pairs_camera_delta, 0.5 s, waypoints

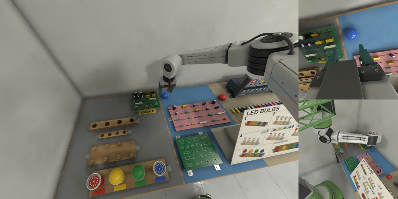R 107 -54 719, -2 54 84, 99 -13 11, 65. Base. Camera 617, 0 -64 -77

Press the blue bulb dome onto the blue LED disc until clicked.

position x=+11 y=-3 z=+47 rotation rx=+0.6 ry=-0.1 rz=+0.0 | base forward=+0 left=+0 turn_left=+0.0
